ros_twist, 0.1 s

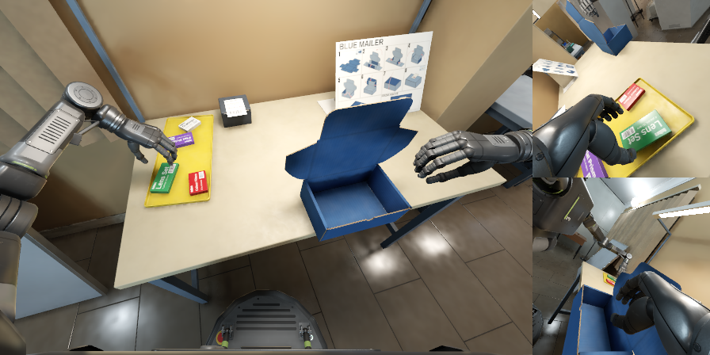R 378 -359 982, -1 57 -82, 8 82 57, 24, tips 15 27 125, 21 66 125, 4 66 126, -13 67 122, -27 69 109. L 528 340 863, 0 0 -100, 2 100 0, 68, tips 15 -5 124, 21 -88 125, 4 -88 125, -13 -88 122, -27 -88 110. Base. Head 0 49. Camera 105 0 1336, 60 0 -80, 0 -100 0

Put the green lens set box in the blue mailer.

right_twist: {linear: {x: 0.004, y: 0.000, z: -0.002}, angular: {x: 0.00, y: 0.00, z: 0.00}}
right_gripper: {position: 0.024}
right_thumb: {thumb_x: 0.000, thumb_y: 0.000, thumb_z: 0.000}
right_index: {index_x: 0.000, index_y: 0.000, index_z: 0.000}
right_middle: {middle_x: 0.000, middle_y: 0.000, middle_z: 0.000}
right_ring: {ring_x: 0.000, ring_y: 0.000, ring_z: 0.000}
right_little: {little_x: 0.000, little_y: 0.000, little_z: 0.000}
left_twist: {linear: {x: -0.009, y: -0.007, z: -0.104}, angular: {x: 0.00, y: 0.00, z: 0.00}}
left_gripper: {position: 0.068}
left_thumb: {thumb_x: 0.000, thumb_y: -0.010, thumb_z: 0.000}
left_index: {index_x: -0.002, index_y: 0.013, index_z: -0.006}
left_middle: {middle_x: 0.000, middle_y: 0.000, middle_z: 0.000}
left_ring: {ring_x: 0.000, ring_y: 0.000, ring_z: 0.000}
left_little: {little_x: 0.000, little_y: 0.000, little_z: 0.000}
cmd_vel: {linear: {x: 0.000, y: 0.000}, angular: {z: 0.00}}
head: {pan: 0.00, tilt: 0.00}
